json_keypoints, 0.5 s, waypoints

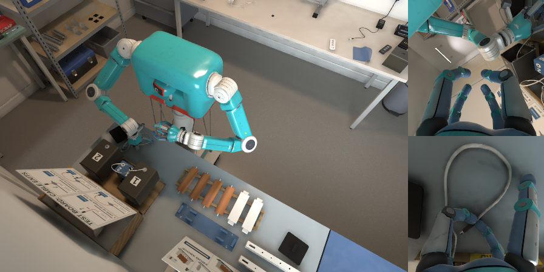R 322 -113 6, 0 -1 -100, 67 74 0, 2, tips 0 -8 109, 90 0 114, 0 8 109, -87 0 116. L 289 52 284, 15 -99 -7, -19 4 -98, 29, tips 0 21 123, 22 0 123, 0 -21 123, -22 0 123. Base. Camera 773 596 1337, -46 -26 -85, -51 86 2
{"right": {"points": [322.0, -112.4, 125.6, 314.8, -121.2, 5.6, 329.4, -105.1, 5.5], "thumb": [0.0, -7.6, 109.3], "index": [89.5, 0.0, 114.1], "middle": [0.0, 7.6, 109.3], "ring": [-87.1, 0.0, 115.9]}, "left": {"points": [271.1, 170.6, 291.9, 284.6, 53.2, 259.9, 294.0, 51.4, 308.1], "thumb": [0.0, 21.2, 122.7], "index": [21.8, 0.0, 123.1], "middle": [0.0, -21.4, 123.1], "ring": [-22.0, 0.0, 123.3]}, "base": [0.0, 0.0, 0.000]}

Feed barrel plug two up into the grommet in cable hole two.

{"right": {"points": [304.3, -110.1, 168.2, 317.4, -125.9, 49.6, 329.9, -110.3, 50.6], "thumb": [0.0, -5.6, 109.5], "index": [84.2, 0.0, 117.3], "middle": [0.0, 4.5, 108.5], "ring": [-83.0, 0.0, 118.3]}, "left": {"points": [270.9, 170.6, 292.1, 284.5, 53.2, 259.8, 293.9, 51.4, 308.5], "thumb": [0.0, 21.3, 122.6], "index": [22.0, 0.0, 123.2], "middle": [0.0, -22.1, 123.2], "ring": [-22.7, 0.0, 123.2]}}
